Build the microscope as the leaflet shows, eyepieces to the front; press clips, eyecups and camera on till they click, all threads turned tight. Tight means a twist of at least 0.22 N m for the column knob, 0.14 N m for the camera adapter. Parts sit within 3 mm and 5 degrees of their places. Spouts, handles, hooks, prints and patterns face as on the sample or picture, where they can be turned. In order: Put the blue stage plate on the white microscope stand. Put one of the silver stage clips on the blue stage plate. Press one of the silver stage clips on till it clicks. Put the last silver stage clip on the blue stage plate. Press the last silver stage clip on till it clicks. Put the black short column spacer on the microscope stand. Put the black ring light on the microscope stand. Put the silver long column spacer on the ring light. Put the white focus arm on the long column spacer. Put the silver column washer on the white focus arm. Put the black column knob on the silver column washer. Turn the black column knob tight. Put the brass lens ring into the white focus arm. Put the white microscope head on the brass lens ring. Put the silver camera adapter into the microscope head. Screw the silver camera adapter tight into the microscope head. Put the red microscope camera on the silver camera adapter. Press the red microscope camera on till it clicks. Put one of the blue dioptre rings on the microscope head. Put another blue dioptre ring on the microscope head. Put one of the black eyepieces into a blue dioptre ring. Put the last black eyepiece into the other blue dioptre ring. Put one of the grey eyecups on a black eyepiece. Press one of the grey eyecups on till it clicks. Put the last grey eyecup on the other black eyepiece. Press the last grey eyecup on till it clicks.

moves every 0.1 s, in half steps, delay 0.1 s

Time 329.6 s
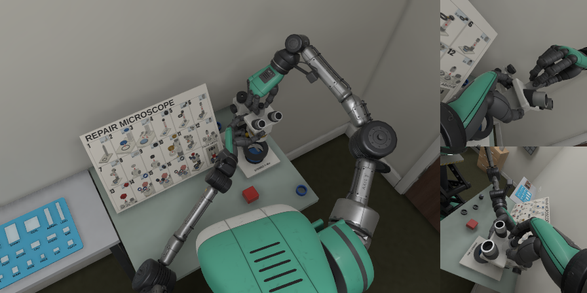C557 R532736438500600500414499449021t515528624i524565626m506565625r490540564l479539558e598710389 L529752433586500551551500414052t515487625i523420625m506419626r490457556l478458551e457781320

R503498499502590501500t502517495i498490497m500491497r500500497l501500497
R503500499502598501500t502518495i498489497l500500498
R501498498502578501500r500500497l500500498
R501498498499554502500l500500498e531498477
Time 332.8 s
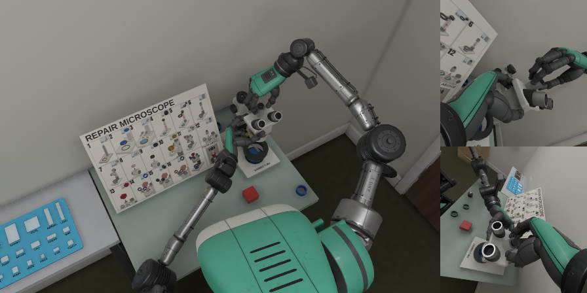C557 R532736438499600500409499459028t515525624i524568626m506568625r490540566l478539559e603711387 L529752433586500551551500414052t515487625i523420625m506420626r490457556l478458551e457781320

R501500498501482498500t500504500i500499499m500498500
R503500499i500500499m500501500
Ri500495499m500497499
R502500501500500500500t501509497i499491498m500493497r500500498l501500498
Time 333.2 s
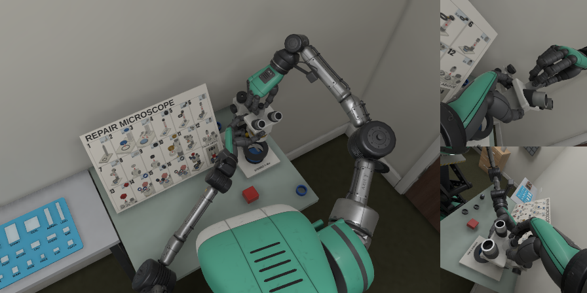C557 R532736438500600500415500448024t515528624i524567625m506567626r490540566l478539559e597711390 L529752433586500551551500414052t515487625i523420625m506419626r490457556l478458551e457781320

Rt502516495i498487497m500489496r500500497
Rt502518494l501500497
R503498499500502500500t502520493i498487496m499489496r500500497
R503500499500510500500t502522493i498486496m499489496r500500497l500500498
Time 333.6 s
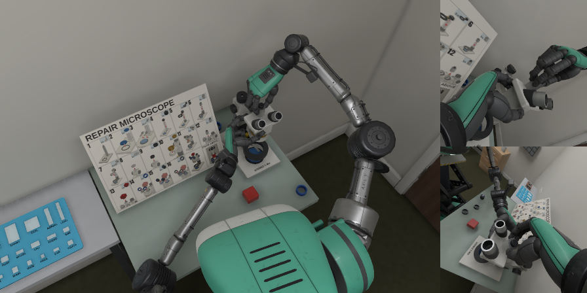C557 R532736438500600500415500448020t515529624i524565625m507564625r490540563l479539557e597711390 L529752433586500551551500414052t515487625i523420625m506419626r490457556l478458551e457781320

R503500499502518501500t503522492m499488495l500500498e522498491 Lt503470494i499515498
R503500499502524501500r500500497l500500498
R503500499500530500500l500501498
R503500499500532500500r500501497l500501498
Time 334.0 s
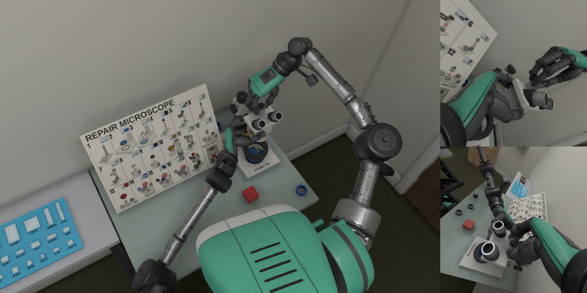C557 R532736438499600500408499460020t514530623i524565626m506564625r490540560l479540554e601711388 L529752433586500550550500414052t515487625i524420626m507419626r490457556l478458551e457781320

R503500499500534500500
R503498499500534500500r500501498l500501498
R503498499500534500500e529500483
R503500499500534500500
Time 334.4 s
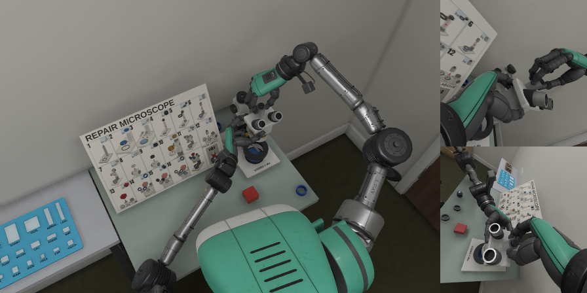C557 R532736438499600500401499483020t514530623i524565626m506564625r490541557l478541552e607712386 L529752433586500550550500414052t515487625i524420626m507419626r490457556l478458551e457781320

R501500498500534500500r499501499l500501499
R501500498500534500500
R503500499500534500500
R503500499500532500500
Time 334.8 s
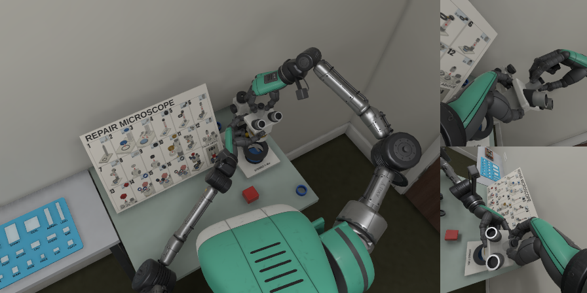C557 R532736438499600500400499507020t514530623i524565626m506564625r490542556l478542551e612712383 L529752433586500550550500414052t516487625i524420626m507419626r490457556l478458551e457780320

R501500498500532500500
R501500498500534500500
R501498498500534500500e515496486
R503498499500534500500
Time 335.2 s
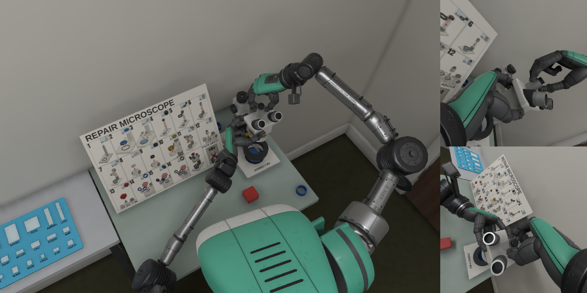C557 R532736438499600500405499531020t514530623i524565626m506564625r490542556l478542551e615713380 L529752433586500550550500414052t516487625i524420626m507419626r490457556l478458551e457780320

R503498499501534498500
R501500498501532498500
R501500498500532500500
R501500498500532500500
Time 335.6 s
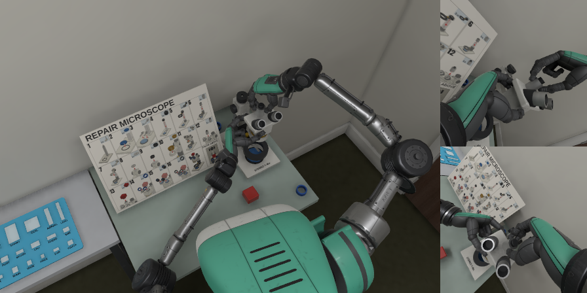C557 R532736438499600500415499553020t514530623i524565626m506564625r490542556l478542551e618713378 L529752433586500550550500414052t516487625i524420626m507419626r490457556l478458551e456781320

R501498498500532500500
R501498498500532500500
R501500498501532498500
R501500498501534498500 Lt504470494m499516496
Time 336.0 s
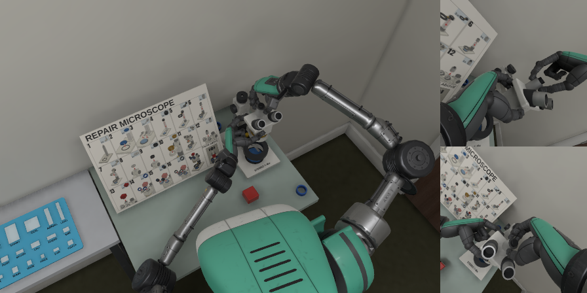C557 R532736438499600500430499571020t515530623i524565626m506564625r490542556l478542551e619713377 L529752433586500550550500414052t516487625i524420626m507419626r490457556l478458551e456781320

R501498498500534500500i498485495r500501499e496486499
R501498498500532500500
R501498498500532500500
R501500498500532500500
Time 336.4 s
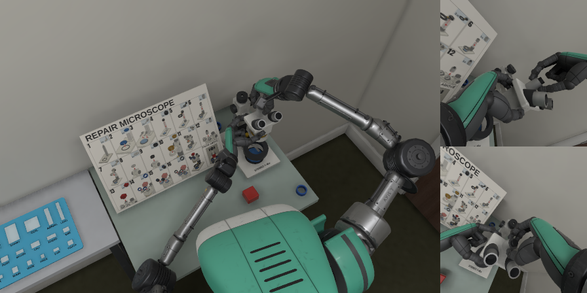C557 R532736438499600501450499586019t515530623i525565626m506564625r490543556l478542551e618710377 L529752433586500550550500414052t516487625i524420626m506419626r490457556l478458551e457781320

R500498500501532498500
R500498500501532498500
R501498498500532500500
R501498498500532500500
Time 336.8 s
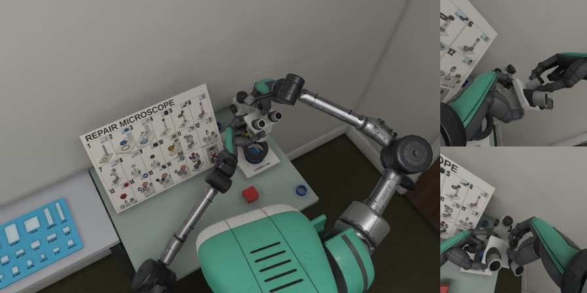C557 R532736438499600501469499595019t515529624i525564625m506563625r490543556l478542551e616708378 L529752433586500550550500414052t516487625i524420626m506420626r490457556l478458551e457781320

R501498498498532499500
R501498498498532499500t504523492m500490496e479478505
R501498498500532500500
R501498498500532500500
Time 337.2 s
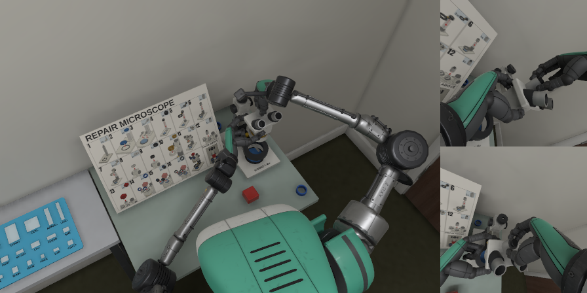C557 R532736438499600500495500600019t515529624i525564625m506563625r490543556l478542551e612705380 L529752433586500550550500414052t516487625i524420626m506420626r490457556l478458551e457781320

R500498500500532500500
R500498500500532500500
R500498500501532498500
R500498500501532498500
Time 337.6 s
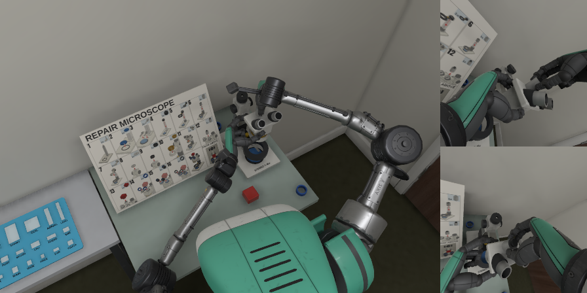C557 R532736438499600501519500598019t515529624i525564625m506563625r490543556l478542551e608702381 L529752433586500550550500414052t516487625i524420626m506419626r490457556l478458551e456781320

R501500498500532500500e473480505
R501500498498532499500
R501498498498530499500
R500500500500522500500
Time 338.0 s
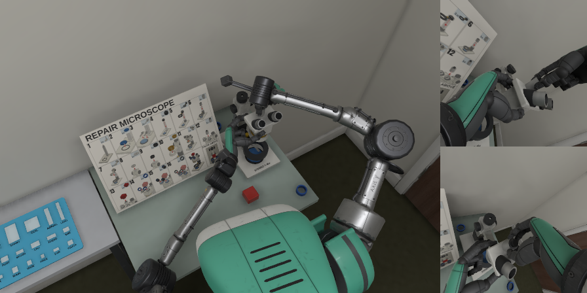C557 R532736438499600501539500592019t513529623i525564625m506564625r490543556l478542551e602698383 L529752433586500550550500414052t516487625i524420626m506419626r490457556l478458551e456780320

R500500500500512500500t508523492i496486495
R501498498500508500500
R503498499500508500500
R503498499500508500500
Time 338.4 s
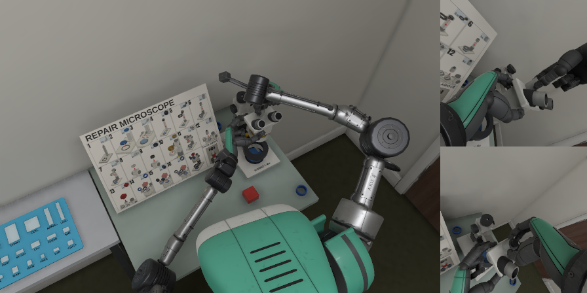C557 R531736438499600500549500587019t512529623i524563625m506564625r490543556l478542551e599697384 L529752433586500550550500414052t516487625i524420626m506419626r490457556l478458551e456780320

R501498498500506500500
hold
R501498498500500500500t510524492 L501498498500500500500
hold
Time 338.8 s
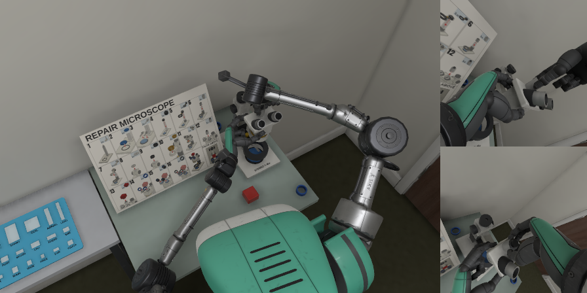C557 R531736438499600500552500586019t512529624i524563625m506564625r490543556l478542551e598697384 L529752433587500550550501413052t516487625i524420626m506419626r490457556l478458551e456780320

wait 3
Rt508518494i498489497m500492497
Rt503506499i499496499m500497499 Lt502471494m499516495
Rt500499500i500501500m500501500
Rt500499500i500501500m500501500
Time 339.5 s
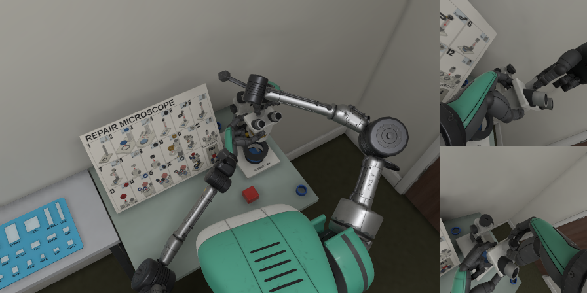C557 R531736438499600500551500586021t512528624i524564626m506564625r490543556l478542551e598697384 L529752433587500550550501413052t516487625i524420626m506420626r490457556l478458551e456780320

Rt500499500i500502500m500502500
Rt500498500i500502500m500502500
Rt501495500i499506500m500506500r500499501l500499501
Rt502494500i499506500r500499502
Rt502496500r500500505l500499504
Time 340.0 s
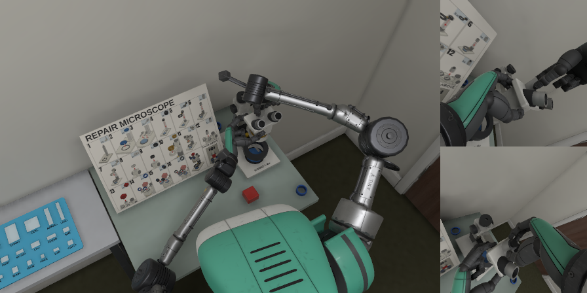C557 R532736438499600500552500586028t512525624i524568626m506567625r490542556l478542551e598697384 L529752433587500550550501413052t515487625i523420626m505420625r490457556l478458551e456780320

Rt502499500m500502500r500499504l501498506
Rr500499507
Rl500500503
Rr500499504l500500502
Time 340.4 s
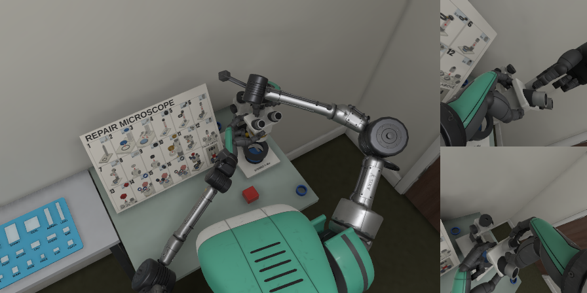C557 R532736438499600500552500586036t515521624i523572626m506572625r490541561l478540557e598697384 L529752433587500550550501413052t515487625i523420626m505419625r490457556l478458551e456780320

Rr500500502
Rl501499502
Rr500500501
L500498500
L497498501
L497498503499502502500
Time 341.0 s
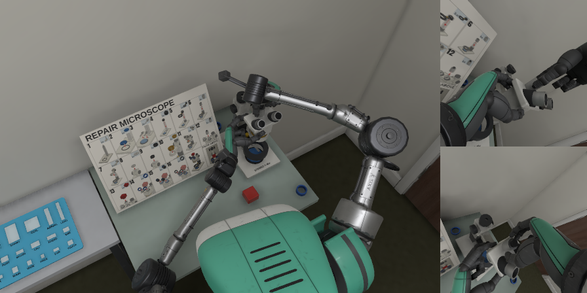C557 R532736438499600500552500586036t515522624i523572626m506572625r490540566l479539560e598697384 L529752433587500550550501413052t515487625i523420626m505420625r490457556l478458551e456780320

L494498504
R500500500 L495500502500500500500
hold
hold
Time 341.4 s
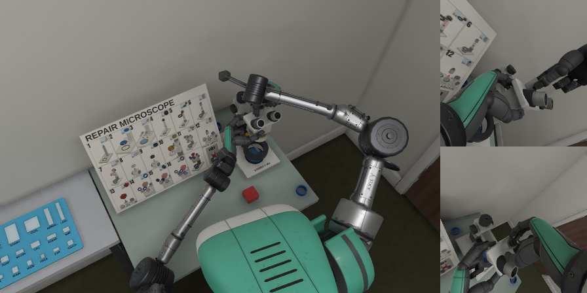C557 R532736438499600500552500586036t515522624i523572626m506572625r490540566l479539560e598697384 L528752434587500549549501413052t515487625i523420626m505420625r490457556l478458551e455779321

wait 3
L497500501
hold
hold
Lt501477496i500511498m500511497
Lt500492499i500504499m500504499
Lt500501500i500499500m500499500
Lt500501500i500498500
Lt500501500i500498500m500498500
Lt500501500i500497500m500497500
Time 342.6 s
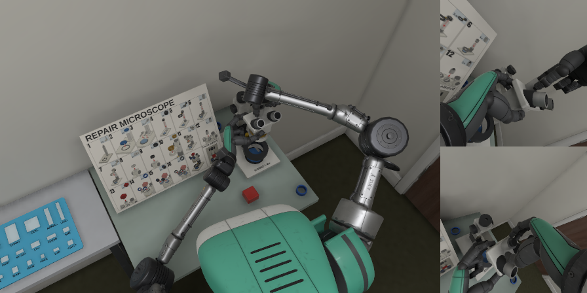C557 R532736438499600500552500586036t515522624i523572626m506572625r490540566l479539560e598697384 L528752434587501549549501413057t516490625i524419625m505419625r490457556l478458551e455779321

Lt500505500i500494500m500494500r500501501l500501501
Lt500510499i500490500m500489500r500501504
Lt500512499i500488500m501488500l501502505
Lt500508500i500492500r500501507l501501504
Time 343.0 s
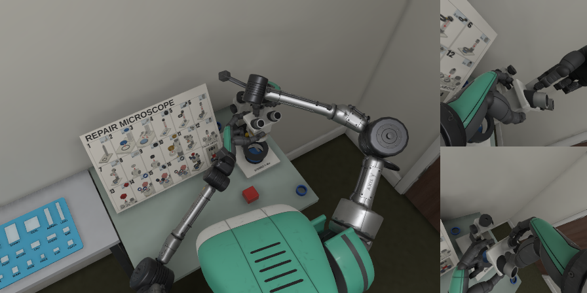C557 R532736438499600500552500586036t515522624i523572626m506572625r490540566l479539560e598697384 L528752434587501550550501413072t515497624i524410625m505410625r490458558l478459552e455779321

Lt500503500
Lm500499500r500501505l500500502
Lr500500502
Lr500500502l500500502
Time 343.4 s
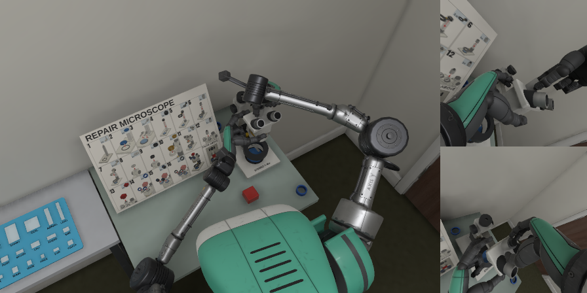C557 R532736438499600500552500586036t515522624i523572626m506572625r490540566l479539560e598697384 L528752434587501549549501413083t515502624i524405625m506404625r490460565l478460556e455779321

hold
Ll500500502
hold
hold
Ll501500501
L503498499
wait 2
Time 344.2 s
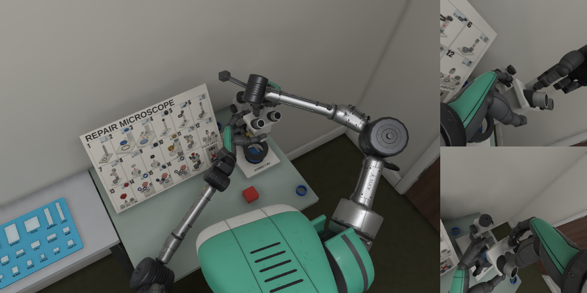C557 R532736438499600500552500586036t515522624i523572626m506572625r490540566l479539560e598697384 L528752434587501549549501413083t515502624i524405625m506404625r490460566l479460559e455779321

hold
R500494500 L497500497
R503488499 L491498495
R501476498 L482498490499502502500
R501464498t500497500i500503499m500503500 L472496482
